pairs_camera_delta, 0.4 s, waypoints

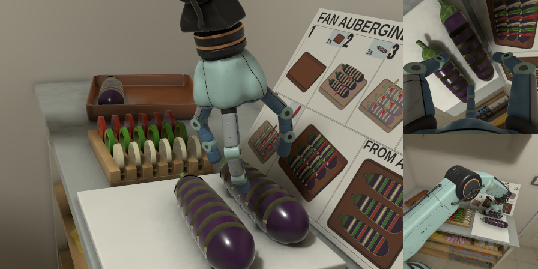R 57 34 676, 22 89 41, 75 12 -65, 90, tips 0 -53 147, 46 27 147, -46 27 147. Base. Camera 346, 2 -94 -33

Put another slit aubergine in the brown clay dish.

position x=+13 y=+56 z=+24 rotation rx=-0.7 ry=+0.2 rz=-0.4 grip=+1 thumb thumb_x=+0 thumb_y=+0 thumb_z=+0 index index_x=+0 index_y=+0 index_z=+0 middle middle_x=+0 middle_y=+0 middle_z=+0
